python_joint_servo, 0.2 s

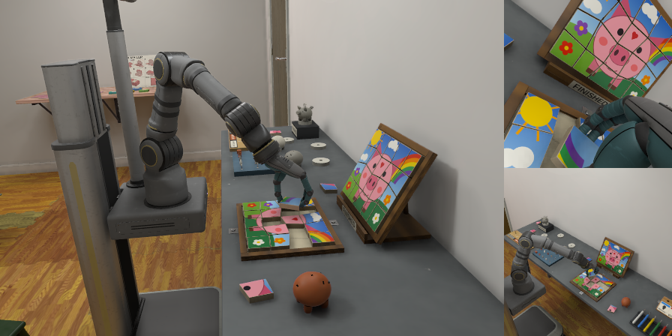R joints 35 14 -19 102 37 38 -52, 400 -336 47, 0 2 -100, 91 -42 -1, 39, tips 13 12 104, 20 63 105, 6 64 106. Torso joints 349. Base. Camera 259 -1147 420, 6 94 -33, 100 -8 -5
arm.servo_j([0.620, 0.245, -0.329, 1.773, 0.641, 0.658, -0.900])
arm.gripper.move(0.039)
arm.move_thumb(0.013, 0.012, 0.104)
arm.move_index(0.020, 0.063, 0.105)
arm.move_middle(0.006, 0.064, 0.106)
torso.move(0.349)
base.move(0.000, 0.000, 0.000)

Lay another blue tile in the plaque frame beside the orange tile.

arm.servo_j([0.450, 0.305, -0.499, 1.723, 0.386, 0.530, -0.337])
arm.gripper.move(0.024)
arm.move_thumb(0.013, 0.023, 0.103)
arm.move_index(0.019, 0.057, 0.105)
arm.move_middle(0.006, 0.058, 0.104)
